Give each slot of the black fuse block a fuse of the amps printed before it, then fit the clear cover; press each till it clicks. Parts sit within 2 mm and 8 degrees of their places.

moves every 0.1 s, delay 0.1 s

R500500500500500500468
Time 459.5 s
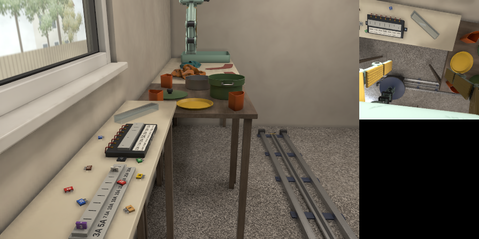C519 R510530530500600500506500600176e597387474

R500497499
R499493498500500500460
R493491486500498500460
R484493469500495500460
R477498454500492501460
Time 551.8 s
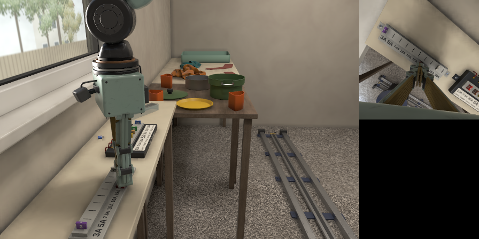C519 R468585401499600500454499589000e553418406

R500502496500481500500
R500502496499482500500
R500502497500482500500
R500502497500482500500
R500502496500482500500
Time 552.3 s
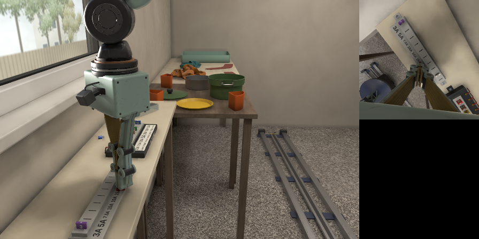C519 R468585400500600500427500569000e553418406

R499502497500482500500
R499502497500482500500
R499502497500482500500
R499502496500482500500
R499502496500482500500
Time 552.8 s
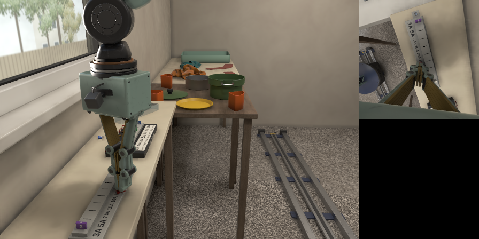C519 R468585398500600500409500541000e553418405

R499502496500482500500
R499502497500482500500
R499502497500482500500
R499502496500482500500
R499502496500482500500
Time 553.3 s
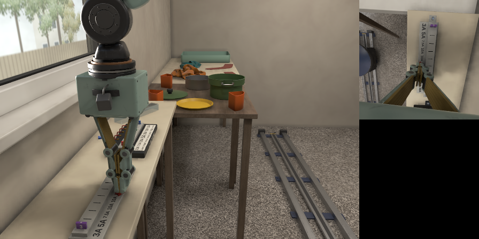C519 R468585396500600500400500510000e553419404

R499502496500482500500
R499502496500484500500
R499502496500487500500
R499500497500491500500
R500497499
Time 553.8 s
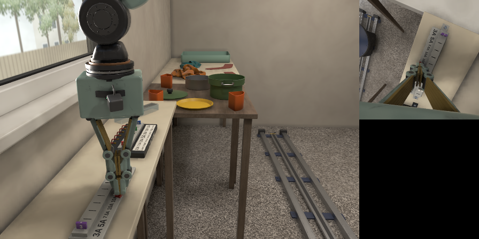C519 R467585395500600500402500482000e552419402

R500493500
R500489500
R500489500
hold
hold
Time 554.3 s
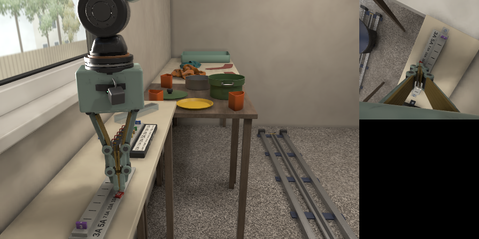C519 R467581395499600500402499480000e554417403

hold
hold
R500495499
R500491499500497500510
R502486498500486500509
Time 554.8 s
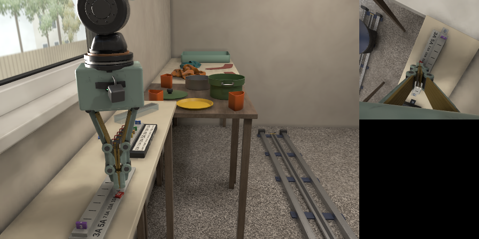C519 R467580394500600500402500480000e555416403

R503487497500474500521
R504492496500465499500
R505498495500460499520
R505504495500458500500
R505505496500459500500
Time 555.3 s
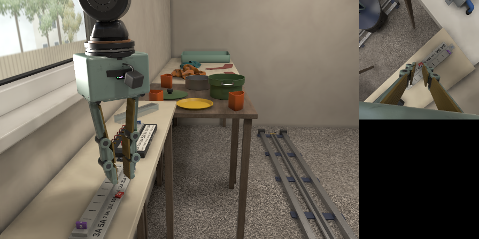C519 R469576392500600500428500431027e557413401

R503507497500465500500
R501510498500473500500
R501509499500485500500
R500507500500495500500
R500504500
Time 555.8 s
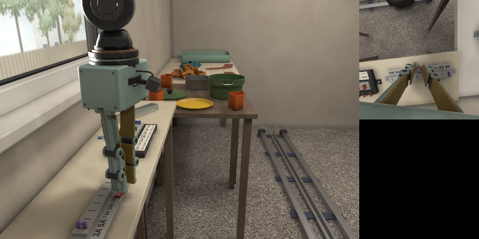C519 R470580391500600500469500405027e556415401

hold
hold
hold
R500506499500501500500
R499512499
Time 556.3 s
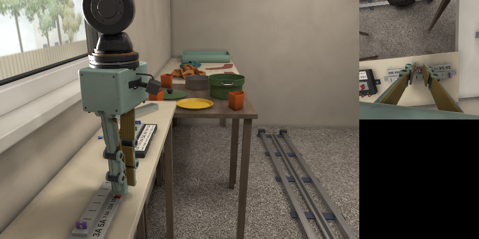C519 R470581391500600500469500405027e555415401

R499513499500501500500
R499509500
R500504500
R500503500
hold
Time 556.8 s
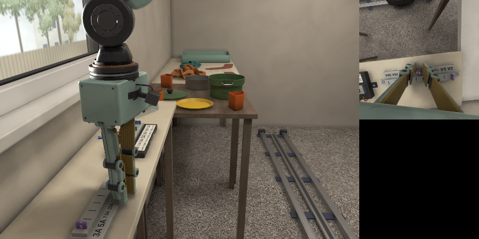C519 R470586391500600500468500405027e553418400

R500502500
hold
R500502500500500500490
R500502500500500500490
R500502500500500500490
R500501500500500499493
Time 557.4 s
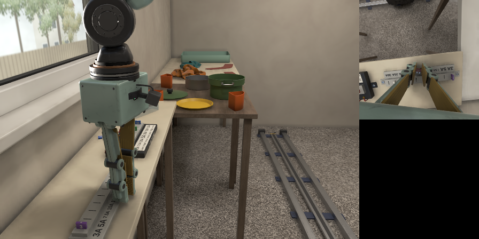C519 R470586391499600500468500405019e554418400

hold
hold
hold
hold
R500497501
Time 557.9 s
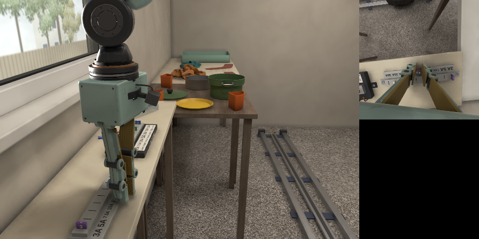C519 R470586391500600500468500405018e553418400

R500491504500501499500
R499483517498507496500
R497479532496513492500
R496482546493519489500
R496488553491521487500
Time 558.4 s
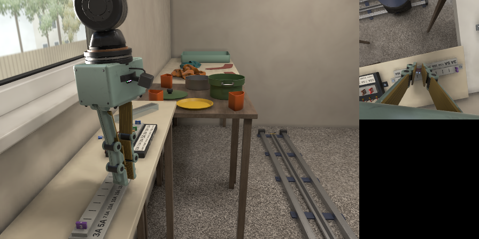C519 R469578403509600495452500412018e552419410

R496492557490522487500
R496495558489523488500
R497495558489523489500
R497496559488523490500
R497497559487523492500
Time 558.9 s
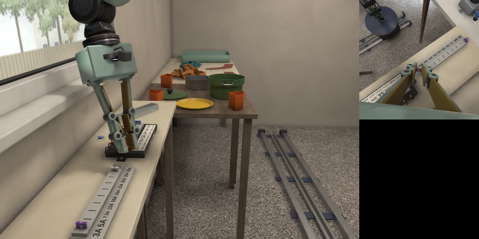C519 R465574432523593471421501439018e545434440

R498498559486523493500
R499498560485523494500
R499499560484523495500
R500500560484524496500
R500501559484524498500
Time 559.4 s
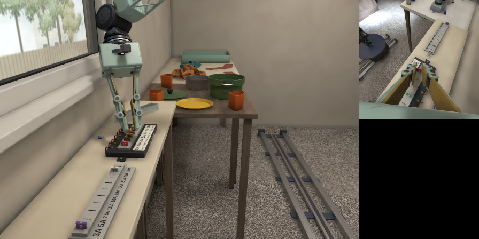C519 R463573463516580441403501475018e547451473

R501502555484522499500
R501504549486520500500
R501508537490515501500
R500510525493511501500
R500510513
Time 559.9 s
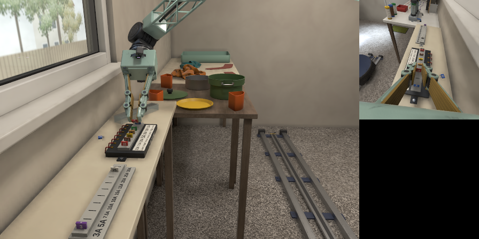C519 R463575485496565424400500506018e554463496

R500507505
R500503500
hold
hold
hold
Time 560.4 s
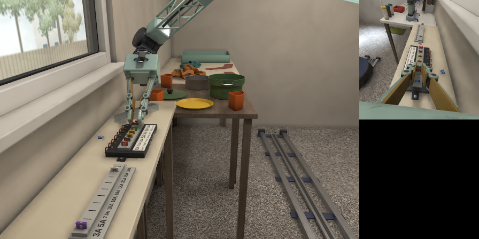C519 R463578486495564424400500507018e554464497

hold
R500502500
R500505500
R500506500
R500504501
hold
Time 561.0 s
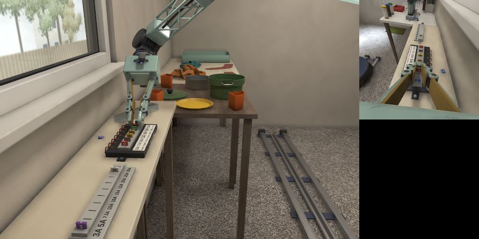C519 R463579486495564424400500507018e554466498

R500501503
R501500504
R501500506
R501499507
R501500508
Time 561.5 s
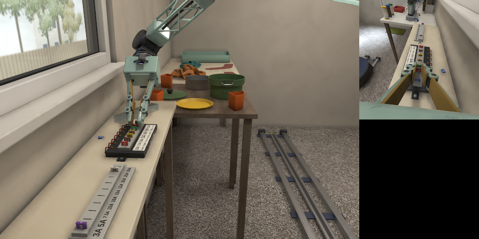C519 R463579487495564423400500507019e554467498

R501501507501501500504
R501501507
hold
hold
hold
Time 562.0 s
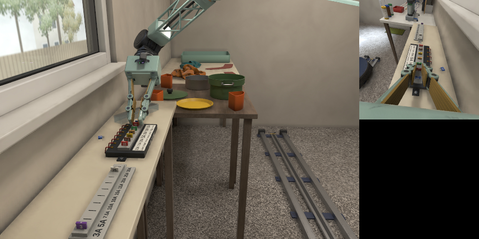C519 R463579489494564423400500508019e555467500

R500501501
hold
hold
R500501500501500500490
R500502500
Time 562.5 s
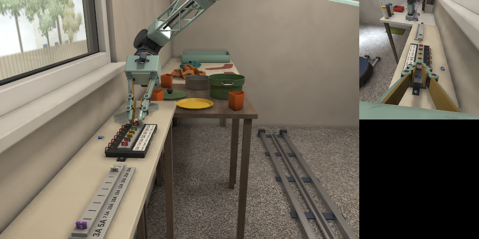C519 R463579490494564423400500508018e555467499

R500503500
R500504500
R500506500
R500508500
R500510500
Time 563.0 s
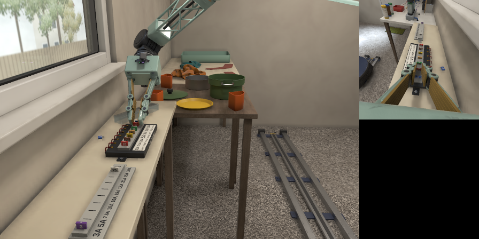C519 R463580489494564423400500508018e555468499

R500508500
R500508500501500500500
hold
R500505500
R500501500501500500510
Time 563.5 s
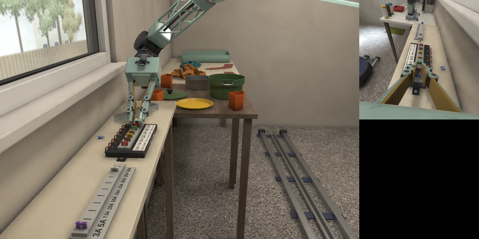C519 R463580489494563423400500508018e555469500

hold
hold
hold
hold
hold
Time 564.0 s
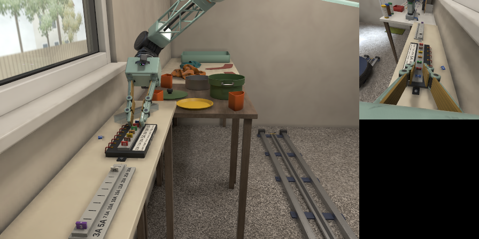C519 R463580490494564423400500508028e555468500

R500495500
R500491502502501500500
R500486512508505499500
R500485524514509498514
R499487534519513498500
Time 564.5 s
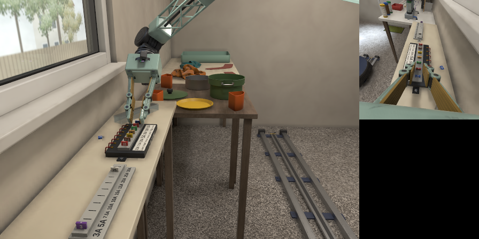C519 R463577493491569428401500513028e558457498

R498493539522515497524
R498497540523515495500
R497498541524515494510
R496500541525515493500
R496500540525514492500
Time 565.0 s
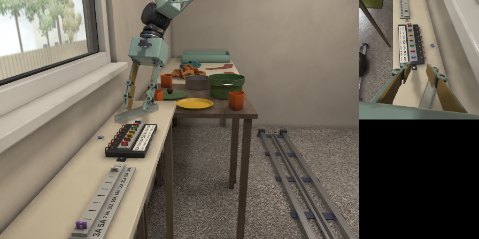C519 R461574513480590461407496538060e564436492

R495502541524514491500
R495503539523514491500
R495505534520512491500
R496507526516509493500
R497509516511506495500
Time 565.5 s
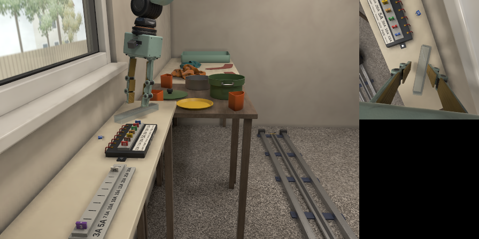C519 R458575533489599498417492556060e559437484

R499507506
hold
R500502500
hold
hold
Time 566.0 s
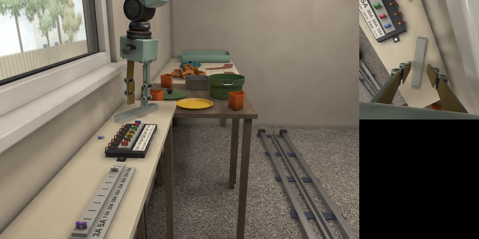C519 R457577535491599505419490558060e558438483

R500505500
R501510501
R500515501
R499515501
R499513501
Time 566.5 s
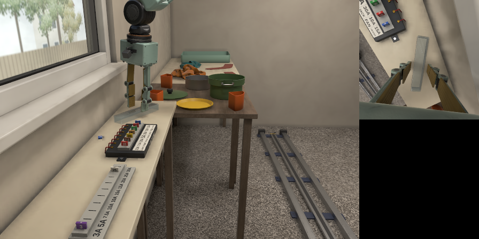C519 R457582536492599506419490558060e556441484

R499511501
hold
hold
R500499500500500500475
R500500500
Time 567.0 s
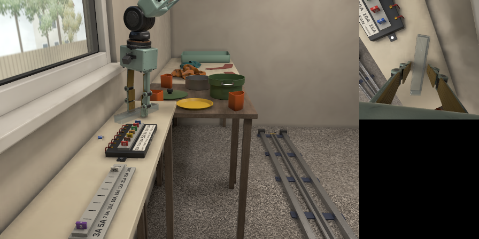C519 R457585536491599506419490558060e556443484

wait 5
R500500500500500500504
hold
hold
hold
hold
R500495500
R500489498
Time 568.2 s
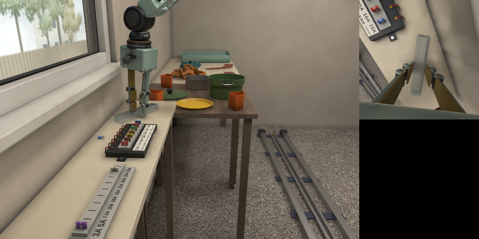C519 R457585536492599506419490558042e556443484

R501478487500497500500
R501472473500493500500
R502474457501490500500
R502484446500487499500
R502493442499486498500
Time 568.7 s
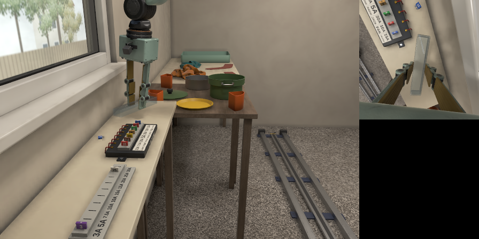C519 R458574523489599506413488548042e559428473

R502495442499486498500
R502496441499486499500
R502497440498486499500
R502498441498486499500
R502500443498486499500
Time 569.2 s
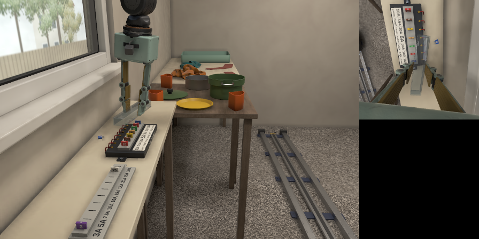C519 R460572492489599504404488525042e560417457

R502502451499488499500
R502504462499490499500
R501508478498494499500
R500510491
R499512499
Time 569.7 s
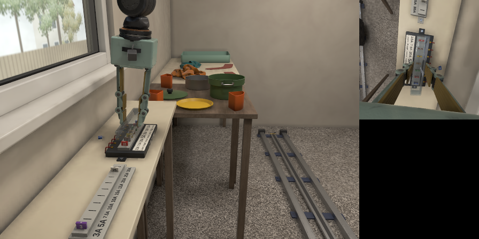C519 R462574472489599502401489508042e559415448

R500511500
R500507500
R500503500
hold
R500500500
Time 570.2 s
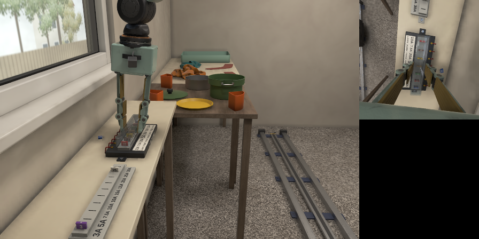C519 R462578472490599501401490508042e557417449

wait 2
R500501500
R500503500
R500504500
R500504500
R500504500
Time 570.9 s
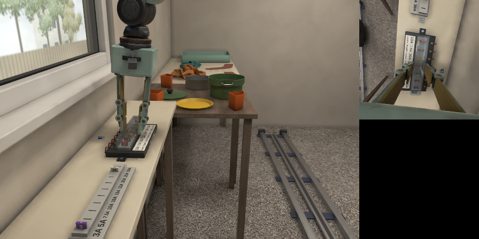C519 R462580472490599500401490508042e557418449

R500505500
R500504500
hold
hold
R500501500
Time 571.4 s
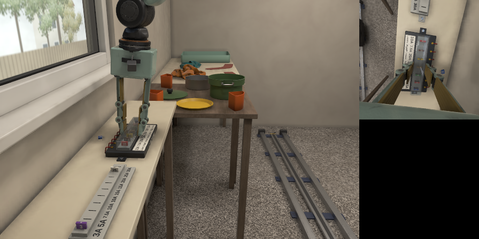C519 R462581472490600501401490508042e556419449

R500500500500500501512
hold
hold
hold
R500499500
R499494500499500497500
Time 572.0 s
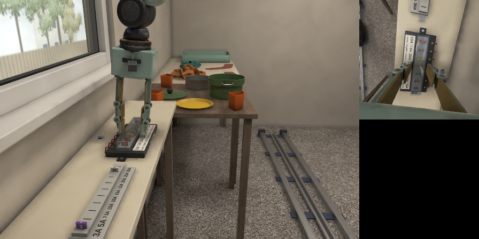C519 R462581472490599501401489508054e557418449

R499489500499500494500
R498488500499500493500
R500490500499499493500
R500494501
R500498500500500498500
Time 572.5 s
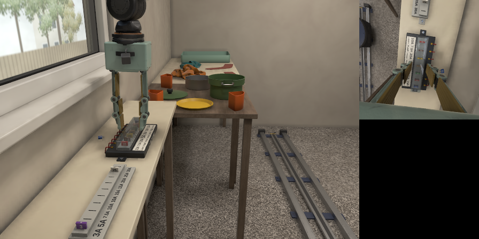C519 R462576472499600500400499507054e555421449

hold
R500501500500500500460
R500500500500500500460
R500499500500500500460
R500500500500500500460
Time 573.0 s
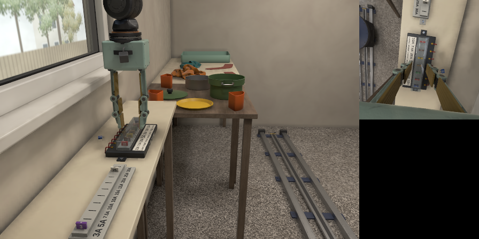C519 R462575472500600500400500507044e554422449

R500500500500500500464
R500500500
R500500500
hold
hold
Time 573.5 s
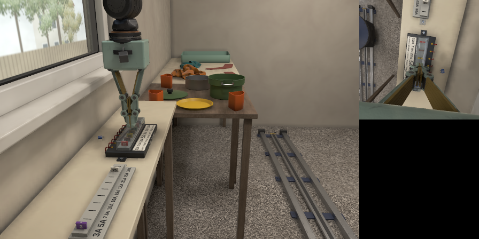C519 R462575472500600500400500507000e554422449

R500503500
R500506500
R500510500
R500511500
R500513500
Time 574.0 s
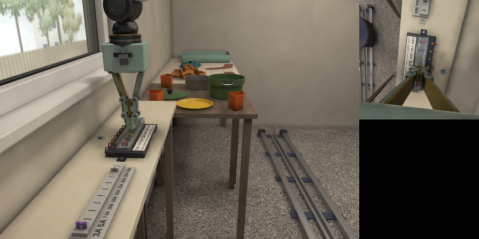C519 R462577472500600500400500507000e554423449

R500517500
R500518500
R500519500
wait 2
R500511500
R500503500
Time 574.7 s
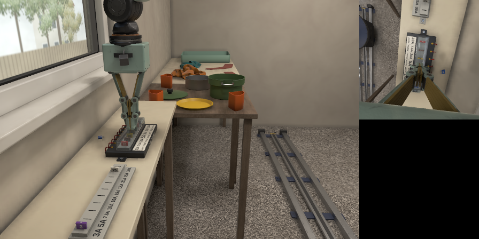C519 R462577472500600500400500507000e554423449

R500495500
R501486500500500500540
R503480500500500500540
R505478499500500500540
R508472498500500500540
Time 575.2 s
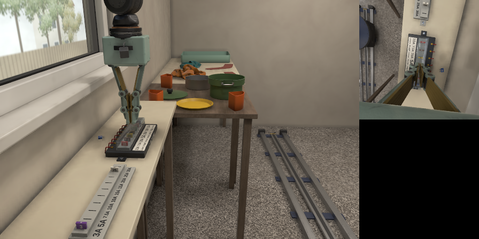C519 R463571471500600500400500507017e557418448

R511462496500500500540
R513455496500500500540
R513457496500500499540
R512459497499500499540
R511462497
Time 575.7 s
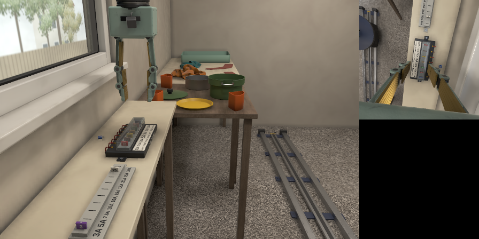C519 R469549470498600500400498507079e568403445

R509473498
R504485499
R501496500500500498500
hold
hold
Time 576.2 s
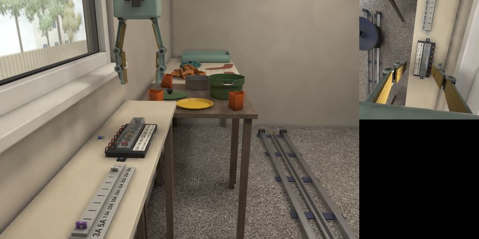C519 R471541469500600500400500507091e571398445

hold
hold
hold
hold
hold
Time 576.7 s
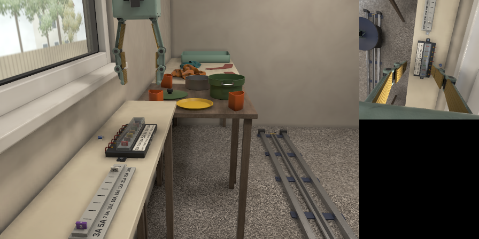C519 R471541469500600500400500507091e571399445

hold
hold
hold
hold
hold
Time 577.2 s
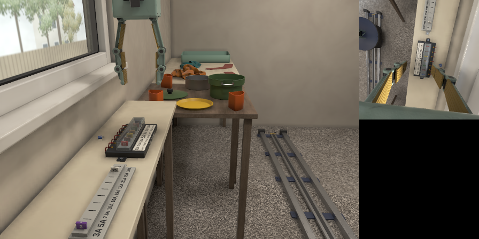C519 R471541469500600500400500507091e571399445

done
